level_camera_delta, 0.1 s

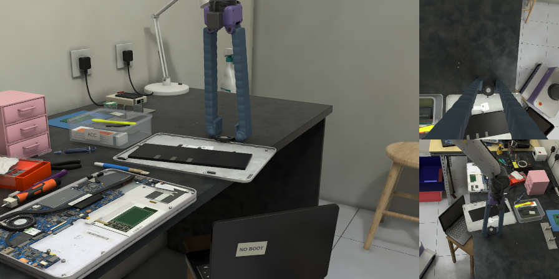R 49 336 1137, 6 99 8, 86 -1 -52, 54. Camera 363, 0 30 95, 100 0 0

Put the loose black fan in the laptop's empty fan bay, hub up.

R500500500500500501493
